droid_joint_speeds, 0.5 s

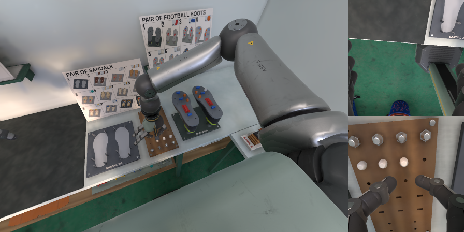R joints 100 19 -115 109 -65 2 89, 453 -51 82, 0 3 -100, 0 100 3, 23, tips 0 -21 145, 23 102 129, 0 19 146, -23 102 129. L joints -15 133 16 109 -70 37 -142, 453 425 332, 0 0 -100, 0 -100 0, 126, tips 0 76 145, 23 -74 147, 0 -74 147, -23 -74 147. Torso joints 760. Base. Head -21 53. Camera 124 -24 660, 56 -22 -80, -36 -93 0

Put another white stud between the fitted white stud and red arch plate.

[-0.16, -0.04, -0.07, -0.11, 0.08, -0.12, -0.07, 0.81, 0.000, 0.000, 0.000, 0.000, 0.000, 0.000, 0.000, 0.000, 0.000, 0.000, 0.000, 0.000, 0.00, 0.00, 0.00, 0.00, 0.00, 0.00, 0.00, 0.00, 0.000, 0.000, 0.000, 0.000, 0.000, 0.000, 0.000, 0.000, 0.000, 0.000, 0.000, 0.000, 0.000, 0.000, 0.000, 0.000, 0.00, 0.00]
